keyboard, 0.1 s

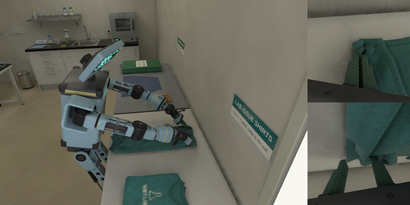R 263 1014 1135, 61 72 32, -47 0 88, 41. L 247 1017 1343, 67 72 -21, -29 -1 -96, 3. Base. Camera 1042, -2 50 87, 100 3 0

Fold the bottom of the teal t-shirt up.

R> r2 s3 z16 L> x1
